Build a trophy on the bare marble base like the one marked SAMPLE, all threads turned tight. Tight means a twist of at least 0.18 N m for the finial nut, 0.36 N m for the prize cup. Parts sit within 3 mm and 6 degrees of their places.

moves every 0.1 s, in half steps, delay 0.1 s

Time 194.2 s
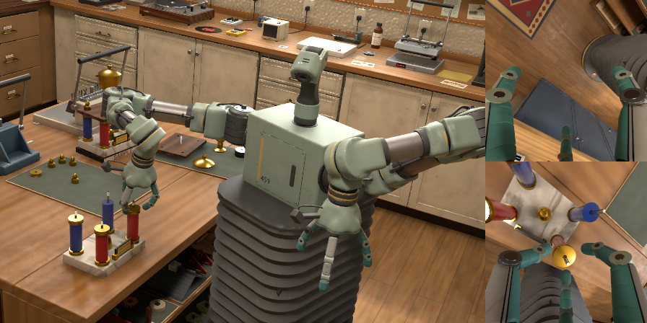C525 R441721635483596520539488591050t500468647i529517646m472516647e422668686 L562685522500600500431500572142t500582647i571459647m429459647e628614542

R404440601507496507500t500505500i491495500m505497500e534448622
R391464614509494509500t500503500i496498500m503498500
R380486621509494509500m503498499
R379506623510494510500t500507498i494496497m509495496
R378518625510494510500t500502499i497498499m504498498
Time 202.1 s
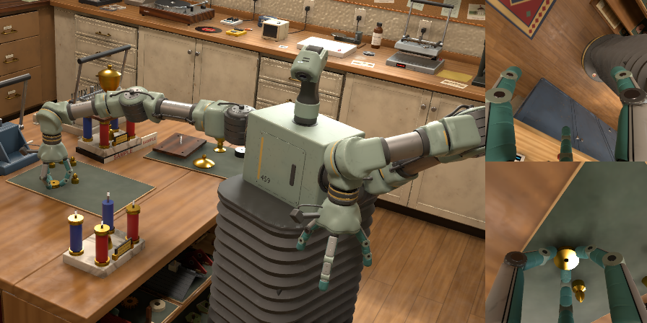C525 R362755717500600500530500595033t500475645i521512645m479512645e430679715 L562685522500600500431500572142t500582647i571459647m429459647e628613541

R511476491i483490492
R522452479
R538420460
R553396442
R567384425
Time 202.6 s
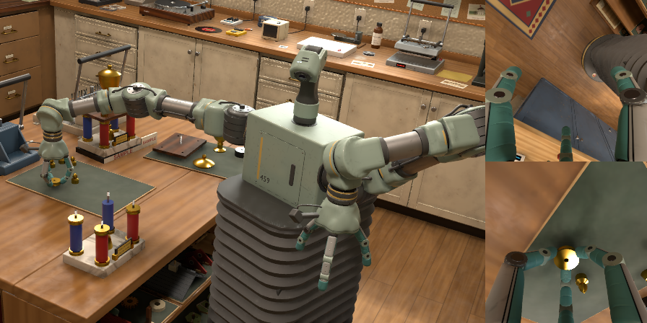C525 R364751715500600500530500595032t500476645i521512646m479512645e433675721 L561685522500600500431500572142t500582647i571459647m429459647e628613541

R575380414
R579382409
R580382404
R581382405
R583384402
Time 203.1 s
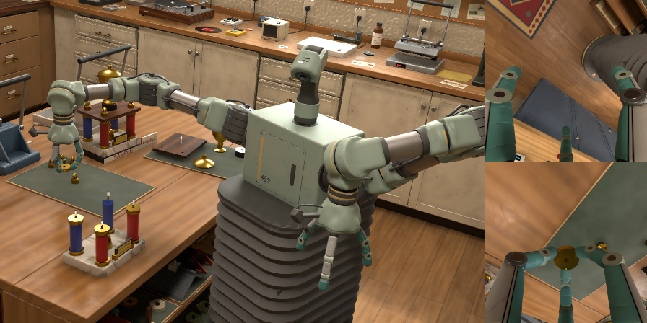C525 R377729699500600500530500595032t500476645i521512646m479512645e440671731 L562685522500600500431500572142t500582647i571459647m429459647e628613541

R587392400
R592406394
R598432385e484468471
R604456380
R607476375
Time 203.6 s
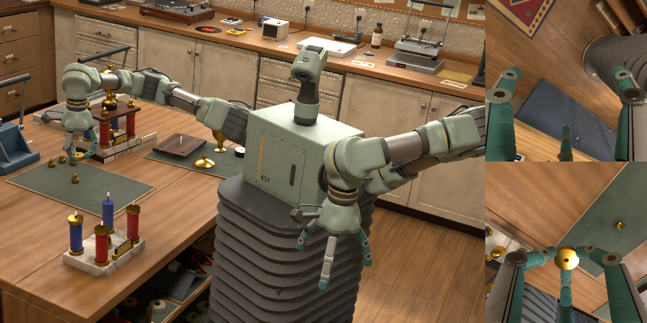C525 R393710679499600500530500595032t500476645i521512646m479512645e439667730 L562685522500600500431500572142t500582647i571459647m429459647e628613541

R610490375
R609500376
R603506382
R589512398
R571516420
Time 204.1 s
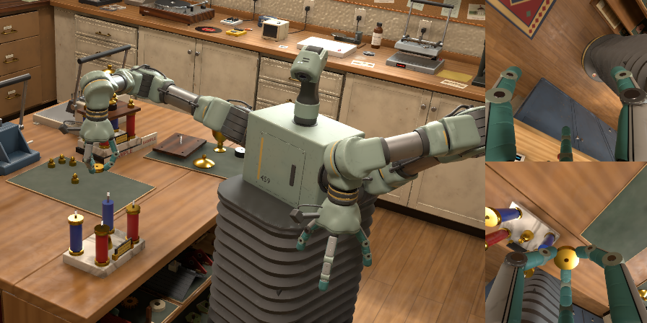C525 R413707655499600501530500595032t500476645i521512646m479512645e433662720 L562685522500600500431500572142t500582647i571459647m429459647e628613541

R546514452
R524508476i483489491m518492492
hold
hold
hold
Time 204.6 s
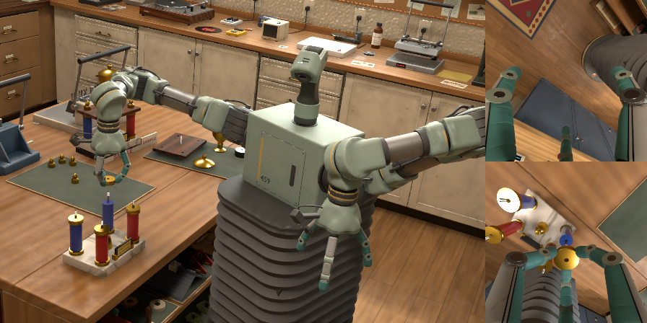C525 R422710644500600500530500595032t500476645i521512646m479512645e430661713 L562685522500600500431500572142t500582647i571459647m429459647e628613541

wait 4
R500498503
hold
hold
R502512501
R502526501
R503536500
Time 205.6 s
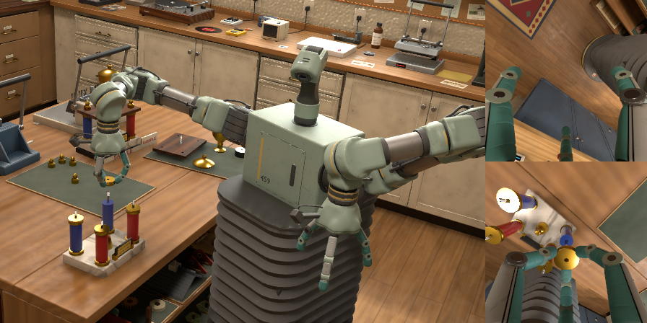C525 R422711644500600500530500595032t500476645i521512646m479512645e430661713 L562685522500600500431500572142t500582647i571459647m429459647e628613541

R503536500i481490491m517491492
R502532501
R502526501
R502518501
hold
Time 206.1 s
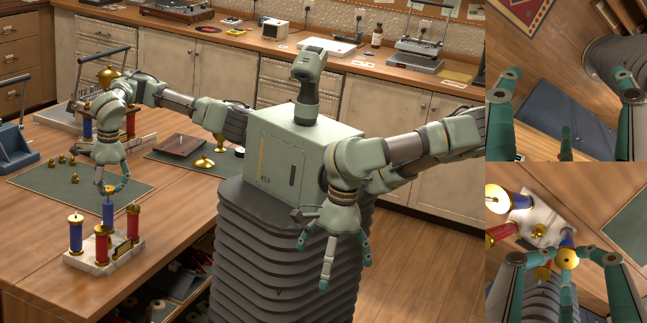C525 R422718644500600500530500595032t500476645i521512646m479512645e430664714 L562685522500600500431500572142t500582647i571459647m429459647e628613541

hold
hold
hold
R502514501
R502530501t500510497i486492494m513494495
R502540501t500503499i495497498m505498498
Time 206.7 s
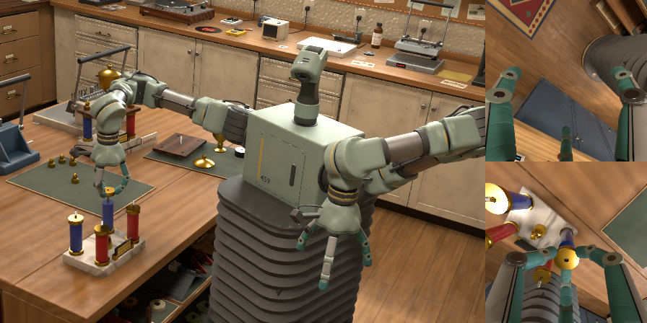C525 R422719644500600500530500595032t500476645i521512646m479512645e430665714 L562685522500600500431500572142t500582647i571459647m429459647e628613541

R502540501t500499500i501500500m499500500
R502528501t500498500i502501500m498501500
Rt500497500i502502500m498501500
Rt500496500i503502500m497502500
Rt500494500i506503500m495503500
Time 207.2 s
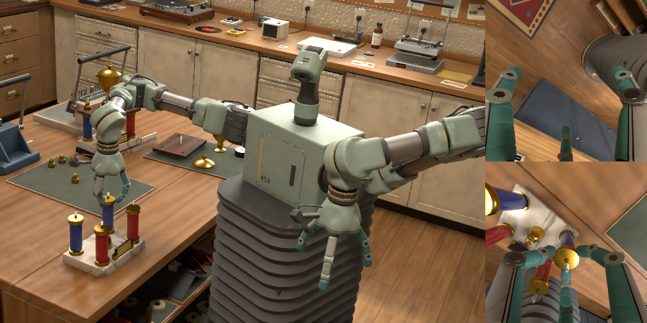C525 R422726644500600500530500595038t500473646i523513646m477513646e430667714 L562685522500600500431500572142t500582647i571459647m429459647e628613541

Ri505503500m495503500
Rt500497501m496503501
R502492501t500498501i502501501
R502470504
R505444511500504500500
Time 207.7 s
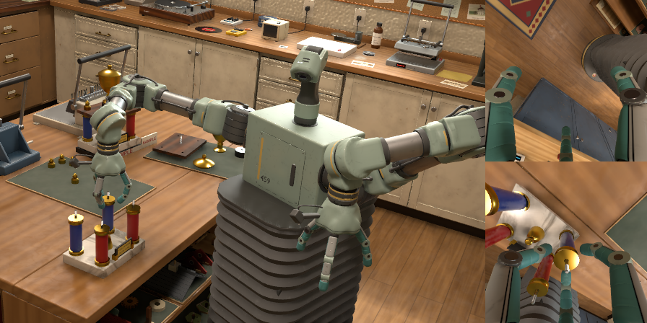C525 R422726644500600500530500595051t500466647i529517646m471517646e430667714 L562685522500600500431500572142t500582647i571459647m429459647e628613541

R507416525499508502500
R511404544500514500500t500505500i496498500m504498500
R517416573500522500500t500513500i489494500m510494500
R522438601500532500500t500513500i489494500m510494500
R528470630500540500500t500503499i495497499m505497499
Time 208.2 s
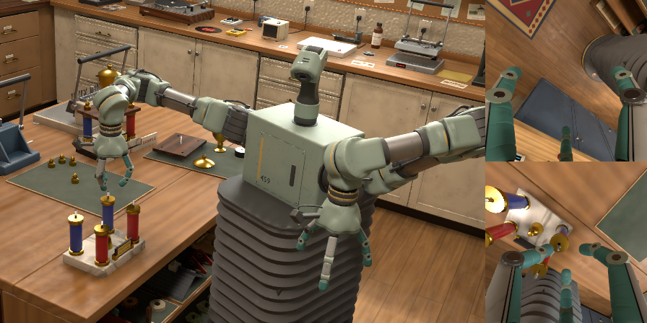C525 R423713649500600500536500593043t500471647i526515647m474515647e432664719 L562685522500600500431500572142t500582647i571459647m429459647e628613541

R532492650500546500500t500505498i493496497m507496497
R535508662500550500500t500503500i497498500m503498500
R536514665501552498500t500503499i496498499m503498499
R537518666501552498500t500508497i490494495m509494496
R537520666501552498500t500501501i500500501m501500501e638544607
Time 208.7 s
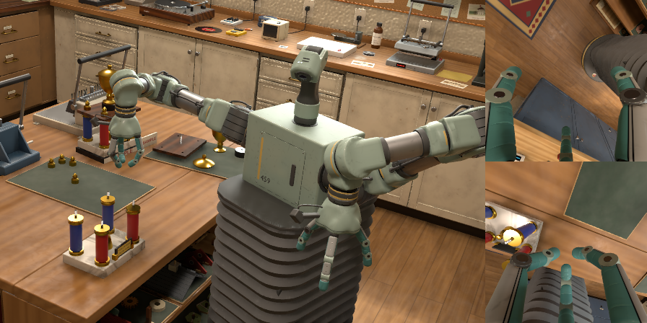C525 R429710677499600499562501579023t500480646i517510646m483510646e448673741 L562685522500600500431500572142t500582647i571459647m429459647e628613541

R537520666501552498500t500502500i497499500m502499500e654516604
R536518667503554500500t500496502i505503503m496503503e662486592
R536514667502554501500t500498501m497501502
R535514669502554501500
R536518667502552501500
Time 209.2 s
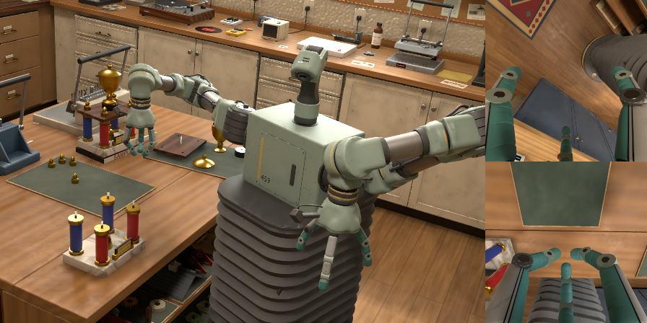C525 R435715709500600499585500552020t500481646i515509646m484509646e478678760 L562685522500600500431500572142t500582647i571459647m429459647e628613541

R536522667502552501500e639504532
R537526666503552500500e624508521
R537530666502552501500e611514512
R537532666501552498500e597508507
R537532666500552500500e584510503
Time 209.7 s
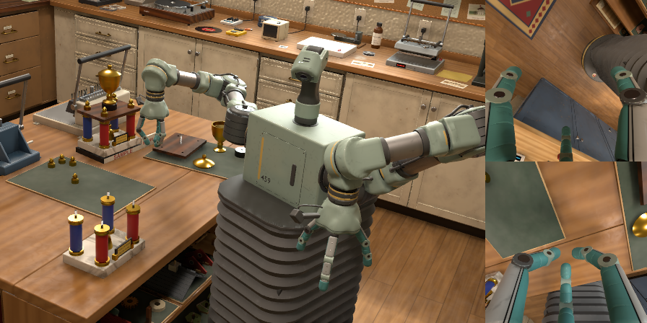C525 R442719741500600499598500520022t500481647i516510647m483509647e505678767 L562685522500600500431500572142t500582647i571459647m429459647e628613541

R536532665500552500500e566510500
R536532665502552501500e550512498
R536532665503552500500e533508499
R536532665503550500500e518510498
R537532666503552500500e500508500
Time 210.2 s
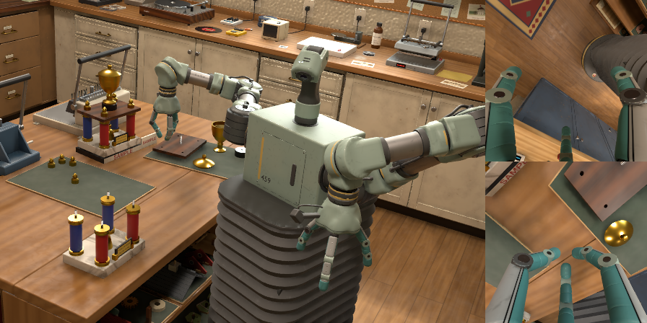C525 R449726772500600499599500485022t500481647i516510647m483509647e517680767 L562685522500600500431500572142t500582647i571459647m429459647e628613541

R536532665503550500500e486506500
R535534659502550501500e470506501
R532536650502548501500e453506501
R528536627502542501500e447510499
R522532601503532500500
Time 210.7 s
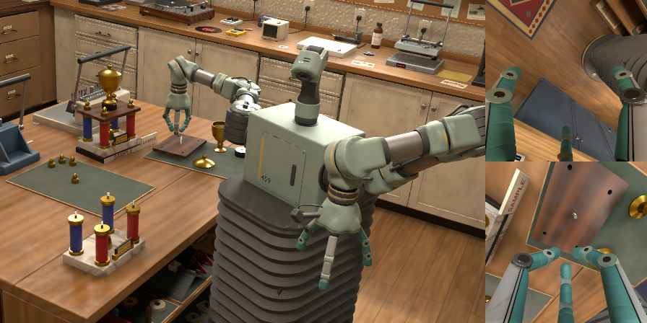C525 R455733804500600499588500453022t500481647i516510647m483509647e514681767 L562685522500600500431500572142t500582647i571459647m429459647e628613541

R514522564503520500500
hold
hold
hold
hold
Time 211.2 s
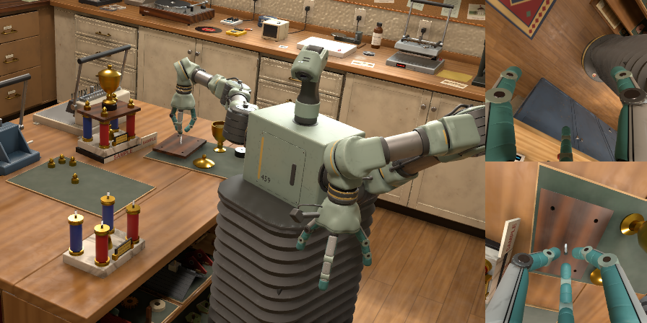C525 R458737817500600500580500441022t500481647i516510647m483509647e507682767 L562685522500600500431500572142t500582647i571459647m429459647e628613541

R500496500500500500500
hold
hold
R501498498
R501500498
R501512496
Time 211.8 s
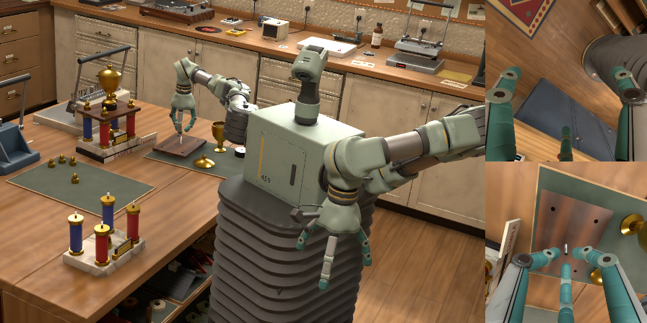C525 R458737817500600500580500441022t500481647i516510647m483509647e507682767 L562685522500600500431500572142t500582647i571459647m429459647e628613541

R499526492e506510499
R500538490
R500544493
R501544496
R502542497
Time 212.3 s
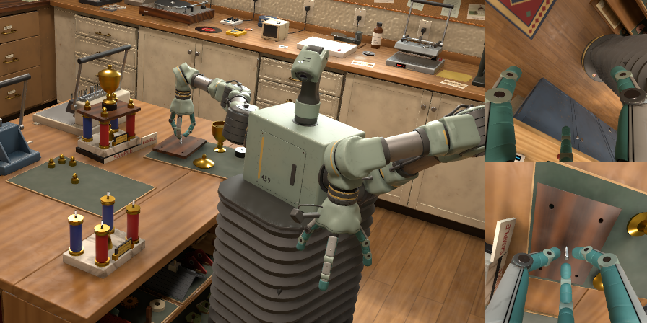C525 R458743816500600500580500441022t500481647i516510647m483509647e508684767 L562685522500600500431500572142t500582647i571459647m429459647e628613541

R501530498
hold
hold
Rt500504500i497498500m505498500
Rt500505500i496497500m505497500
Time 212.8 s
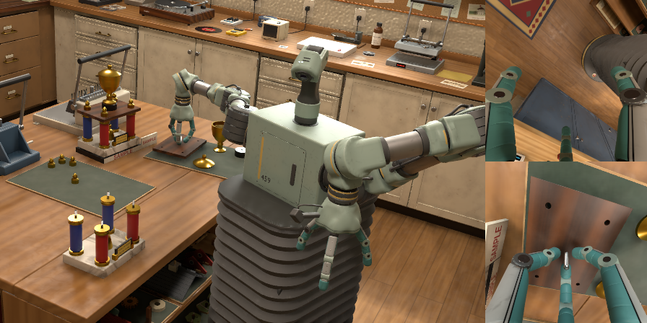C525 R458748816500600500580500441022t500481647i516510647m483509647e507688766 L562685522500600500431500572142t500582647i571459647m429459647e628613541

Rt500505500i496497500m506497500
Rt500505500i495497500m506497499
Rt500505500i495498500m506497499
Rt500505500i495498500m505497500
Rt500505500i495497500m502499500
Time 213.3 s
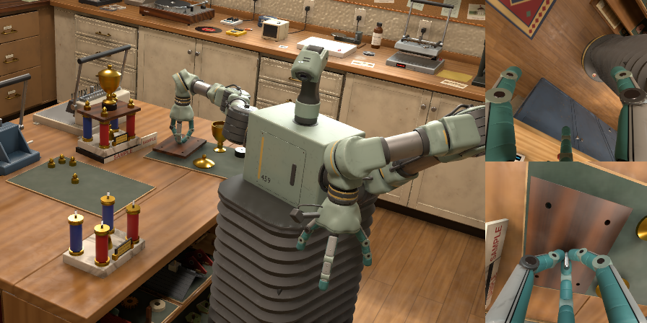C525 R458748816500600500580500441005t500489647i510506647m492505647e507688766 L562685522500600500431500572142t500582647i571459647m429459647e628613541

Rt500503498i496498497m504498497
Rt500506496i491495494m509495494
Rt500510493i487492490m514492490
Ri486492491m514492491
hold
Ri487493492
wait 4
R504494498
hold
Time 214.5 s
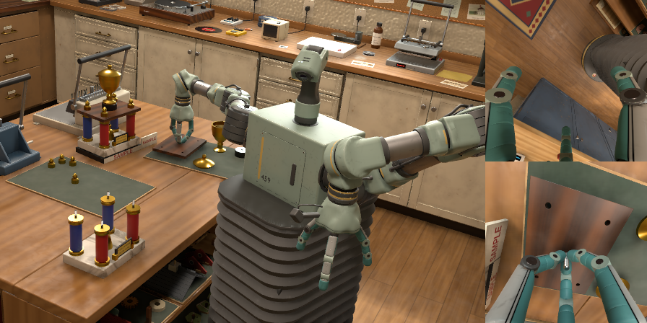C525 R458748816500600500580500441002t500491646i509505646m493504646e507688766 L562685522500600500431500572142t500582647i571459647m429459647e628613541

hold
R501494498
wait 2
R499470487
R496448470
R489426439
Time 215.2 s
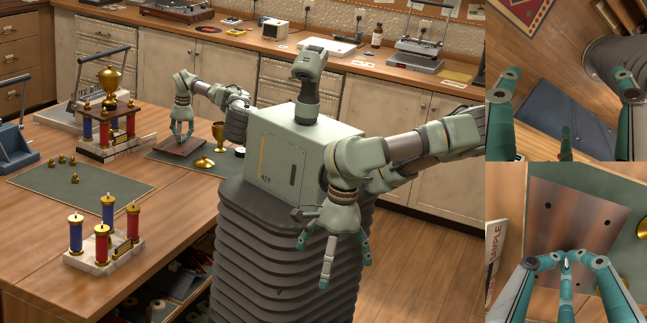C525 R458748815500600500580500440002t500491646i509505646m493504646e508688766 L562685522500600500431500572142t500582647i571459647m429459647e628613541

R485420406e551472504
R480420376500502500500e549480503
R476426356
R473432347
R472436341498502499500
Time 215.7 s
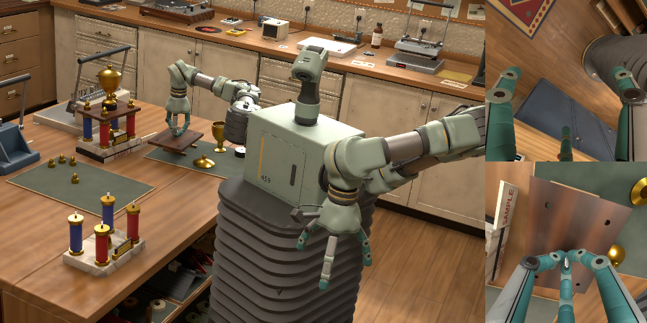C525 R454734798500600500580500440002t500491646i509505646m493504646e517683767 L562685522500600500431500572142t500582647i571459647m429459647e628613541

R474436340498502499500e494488501
R475436338
R475436338498502499500e469480503
R475436338e456474503
R477438337498504499500e438472501
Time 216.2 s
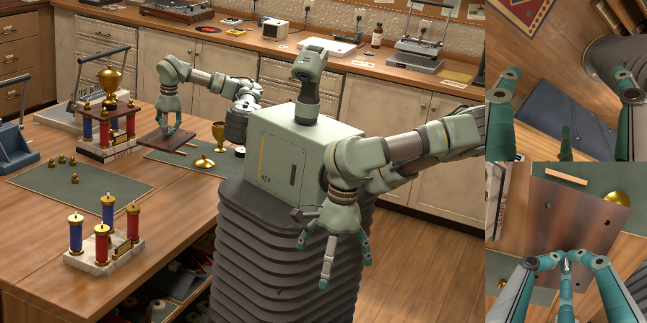C525 R448722768500600501579500439002t500491646i509505646m493504646e516680767 L562685522500600500431500572142t500582647i571459647m429459647e628613541

R479438339e427464500
R481436340e415468496
R484438339e405462489
R485440338497502500500e385466480
R486448336e375468473
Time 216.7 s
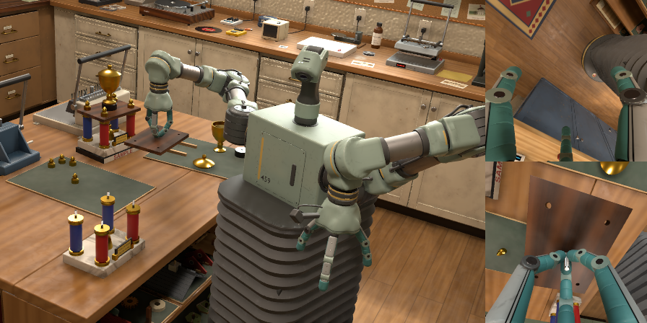C525 R444711737500600501578500438002t500491646i509505646m493504646e503673767 L562685522500600500431500572142t500582647i571459647m429459647e628613541

R488460333e358484461
R489474331498502499500
R490484329498504499500
R493490329
R495494330
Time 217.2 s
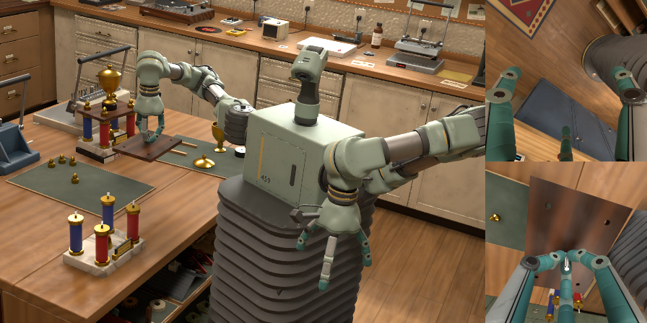C525 R440704704501600500578500437002t500491646i509505646m493504646e475670759 L561685522500600500431500572142t500582647i571459647m429459647e628613541

R498496330500502500500
R500496329
R502496327499502502500
R502496327499504502500e376484339
R503496329e390488332
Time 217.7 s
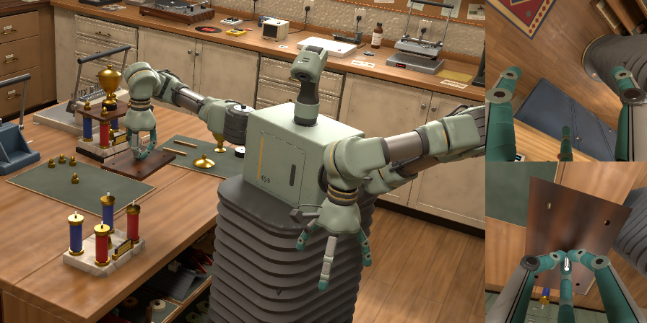C525 R439704671501600501577500436002t500491646i509505646m493504646e444670736 L561685522500600500431500572142t500582647i571459647m429459647e628613541

R503494329e406490324
R505496330498502499500e423496321
R508500332498502499500e439498325
R508506339
R508512364
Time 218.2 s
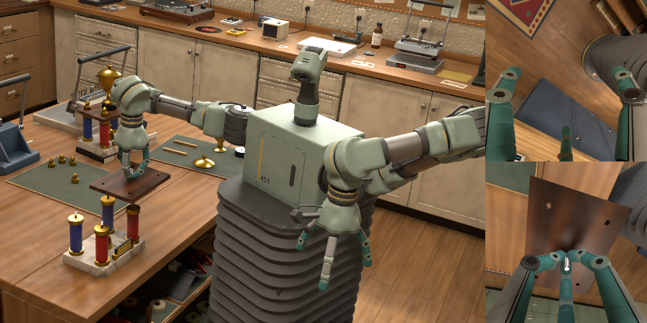C525 R439704638501600501575500434002t500491646i509505646m493504646e425668703 L562685522500600500431500572142t500582647i571459647m429459647e628614542

R506514394499502502500
R504512435
hold
R501500488
hold
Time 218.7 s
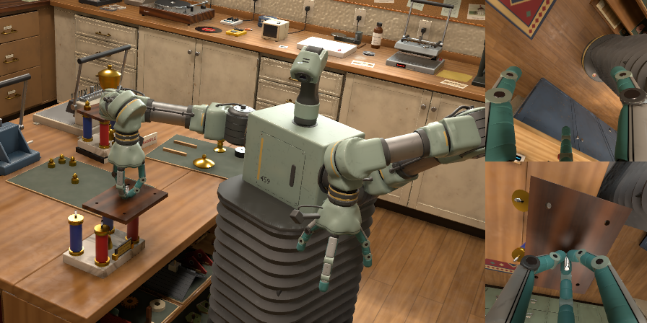C525 R439706618500600501575500434002t500491646i509505646m493504646e421669682 L562685521500600500431500572142t500582647i571459647m429459647e628613542

hold
hold
hold
Rt500509496m514492491
R502498504
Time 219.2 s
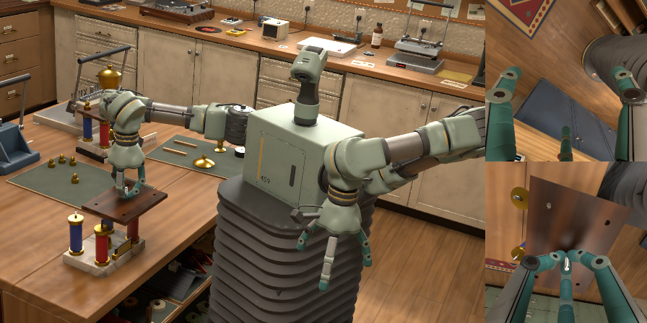C525 R439707617500600500575500434002t500491646i509505646m493504646e421669682 L562685522500600500431500572142t500582647i571459647m429459647e628613542

hold
hold
hold
hold
R483498510
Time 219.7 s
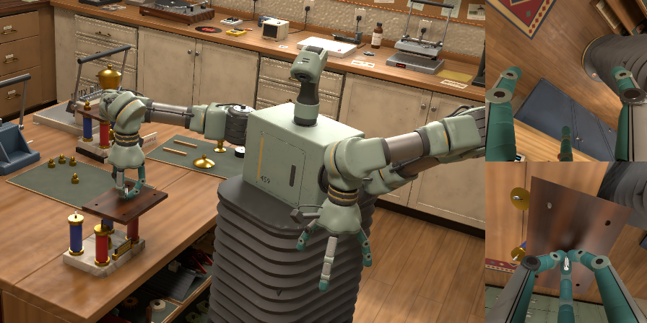C525 R439707618500600500575500434002t500491646i509505646m493504646e421669682 L562685522500600500431500572142t500582647i571459647m429459647e628613542

R462502520
R436504528
R423508534500500500500
R429512531
R444516524
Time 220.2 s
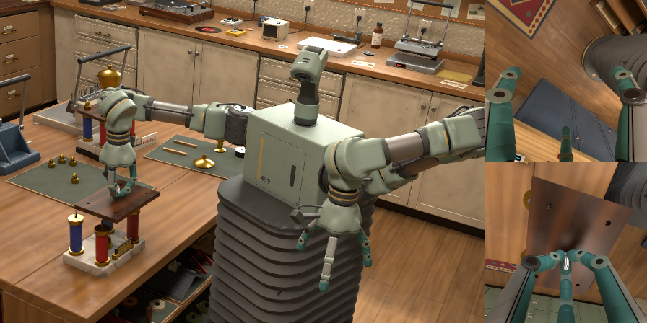C525 R432708621501600500575500434002t500491646i509505646m493504646e422669687 L562685522500600500431500572142t500582647i571459647m429459647e628613542

R465522515
R481524509502500501500
R494526505
R498526503
R500518503
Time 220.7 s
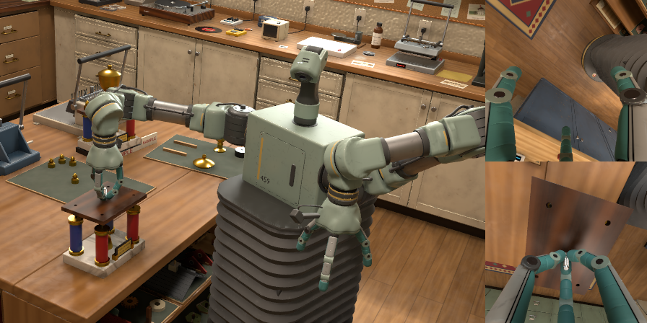C525 R424712624501600501575500434002t500491646i509505646m493504646e423671692 L562685522500600500431500572142t500582647i571459647m429459647e628613542

hold
hold
hold
hold
R502504501
R502512501
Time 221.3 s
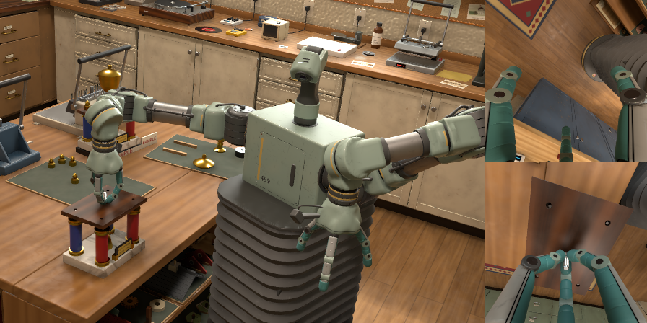C525 R424715624500600501575500434002t500491646i509505646m493504646e423672692 L562685522500600500431500572142t500582647i571459647m429459647e628613542

R502518501
R502520501t500507496i491494494m511495493
R502516501t500502499i497498498m504498498
Rt500499500i500501500m499500500
Rt500498500i501501500m498501500
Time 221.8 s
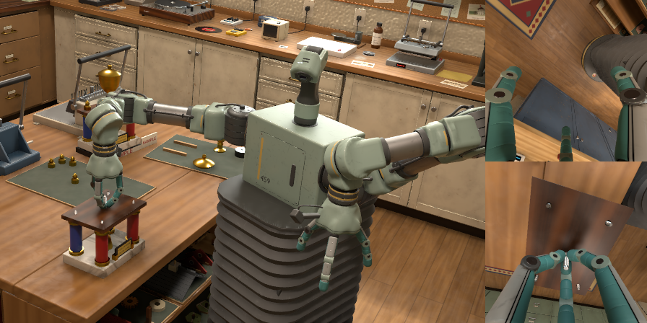C525 R424719624500600501575500434003t500490646i509505646m493504646e423674692 L562685522500600500431500572142t500582647i571459647m429459647e628613542

Rt500497500i502502500m497502500
Rt500496500i503502500m496502500
Rt500493500i506504500m493504500
Ri505503500
hold
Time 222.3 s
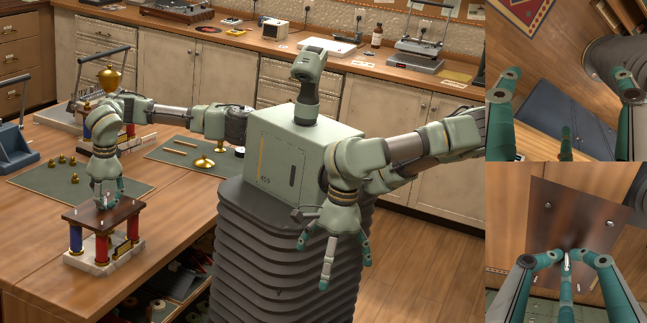C525 R424719624500600501575500434013t500485647i513508646m488507646e423674692 L562685522500600500431500572142t500582647i571459647m429459647e628613541

hold
hold
hold
R499470504500498500500t500492500i507504500m492504500
R499444509500496500500
R493416520500490500500
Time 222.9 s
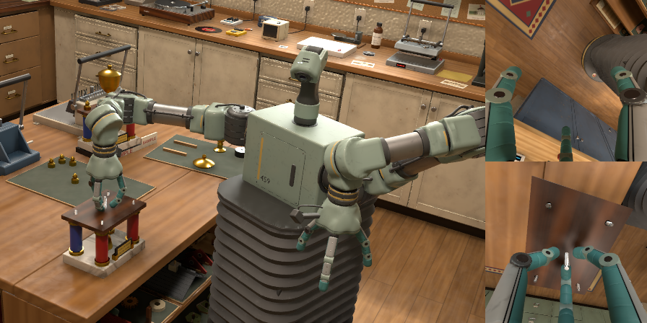C525 R424718624500600501575500434029t500477647i519512646m481511646e423674692 L562685522500600500431500572142t500582647i571459647m429459647e628613542

R487408535500480500500
R475422563500466500500t500499500
R462444588498452499500
R450474616498438499500
R442496635498426499500
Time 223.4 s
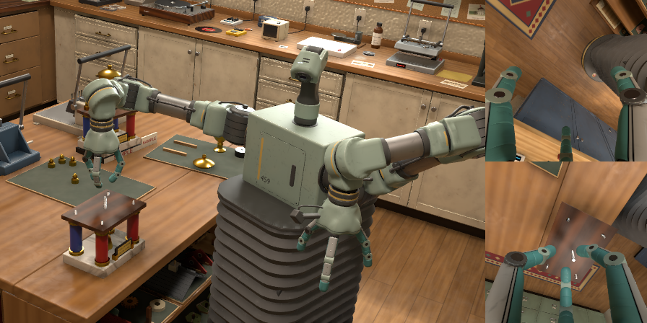C525 R419704634500600501586500449038t500473647i523514647m476513646e424665699 L562685521500600500431500572142t500582647i571459647m429459647e628613542

R437510649500418500500
R435518652500416500500
R433524654500414500500
R435530652500414500500
R435542648500416500500
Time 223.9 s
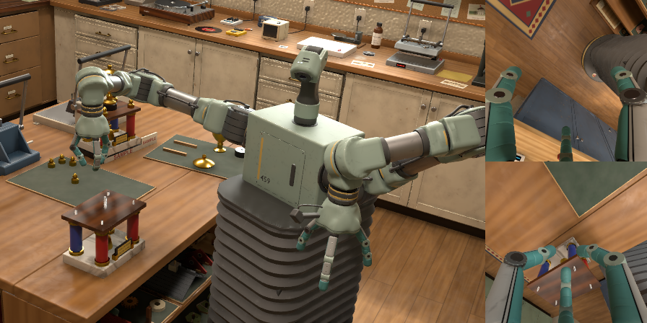C525 R407706662501600500600499500038t500473647i523514647m476513646e434666721 L562685522500600500431500572142t500582647i571459647m429459647e628614541

R438554644500418503500
R441566639500422503500
R442574638500422503500
R443578636502424501500
R442580635500424500500
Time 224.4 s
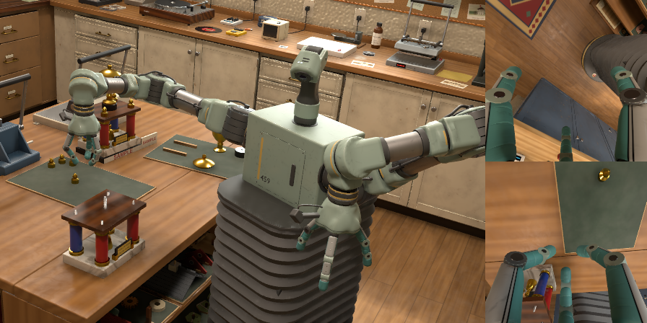C525 R395718689500600500586500551038t500473647i523514647m476513646e444672736 L562685522500600500431500572142t500582647i571459647m429459647e628613541

R443582633500424500500
R443582633499426502500
R445580630500428503500
R448578622500432503500
R456568604500442503500
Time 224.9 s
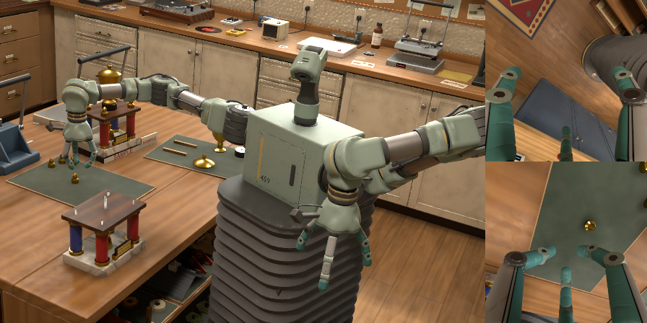C525 R383734715501600500552500585038t500473647i523514647m476513646e448674741 L561685522500600500431500572142t500582647i571459647m429459647e628613541

R467556582500454503500
R480534552500470503500
R490516528
hold
hold
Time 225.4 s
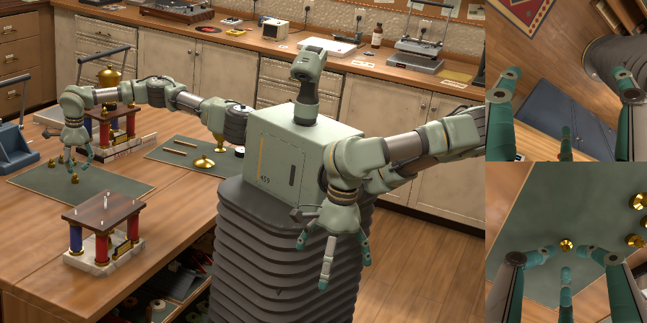C525 R378744728500600500529500596038t500473647i523514647m476513646e447675739 L561685522500600500431500572142t500582647i571459647m429459647e628613541

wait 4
R504496498
hold
R504496498
hold
hold
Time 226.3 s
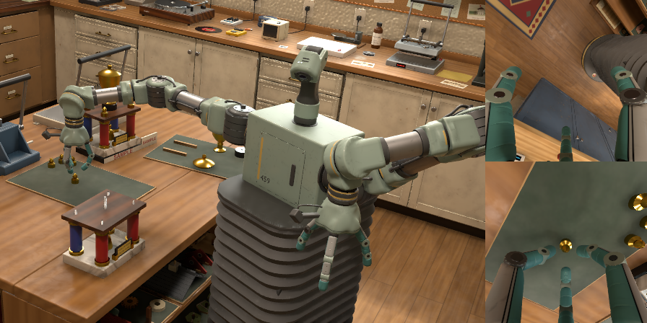C525 R378744727500600500529500596038t500473647i523514647m476513646e447675739 L561685522500600500431500572142t500582647i571459647m429459647e628613541

R503512500
R501528498
R501542498
R501546498t500504500i497498500m503499500
R503546500t500505500i496497500
R503542500t500505500m504498500
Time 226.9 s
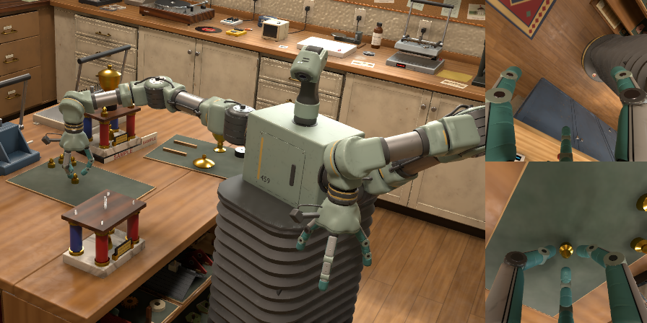C525 R378749727500600500529500596037t500474647i523513647m477513646e446675738 L561685522500600500431500572142t500582647i571459647m429459647e628613541

R503530500t500505500i496497500m503498500
Rt500505500i496498500m503498500
Rt500505500i496498500m503498500
Rt500505500i496498500m503498500
Rt500503500i496497500m504498500
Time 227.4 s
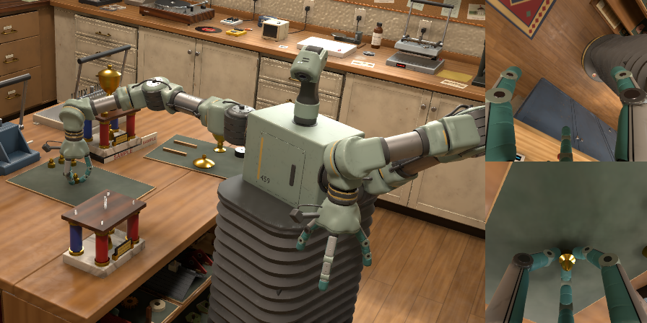C525 R377755727500600500529500596023t500482647i517510647m482510646e444676737 L562685522500600500431500572142t500582647i571459647m429459647e628613541

Rt500502499i497498499m503499499
R504496498500498500500t500506497i492495496m507496496
R509476487500492500500t500510495i488493493m511493494
R516450470500480500500i488493493m511493494
R527420441500464500500i488494494
